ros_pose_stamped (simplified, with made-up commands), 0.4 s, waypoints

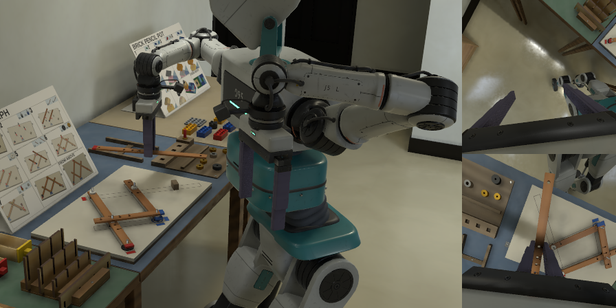R 256 -367 127, 0 -1 -100, 51 86 -1, 21. L 282 403 321, 0 0 -100, 0 -100 0, 128. Base. Camera 845 1489 942, -38 -84 -39, -91 40 4
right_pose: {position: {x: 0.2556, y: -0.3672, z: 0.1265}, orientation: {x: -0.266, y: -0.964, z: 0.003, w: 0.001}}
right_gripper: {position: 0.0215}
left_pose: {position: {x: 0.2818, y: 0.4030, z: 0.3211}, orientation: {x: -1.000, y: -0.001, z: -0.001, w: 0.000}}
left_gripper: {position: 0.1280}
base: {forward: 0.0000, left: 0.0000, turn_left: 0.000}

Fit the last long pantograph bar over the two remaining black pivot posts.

right_pose: {position: {x: 0.2807, y: -0.3313, z: 0.0840}, orientation: {x: -0.043, y: -0.999, z: -0.002, w: 0.000}}
right_gripper: {position: 0.0005}
left_pose: {position: {x: 0.2817, y: 0.4031, z: 0.3208}, orientation: {x: -1.000, y: -0.001, z: -0.001, w: 0.000}}
base: {forward: 0.0002, left: 0.0000, turn_left: 0.000}
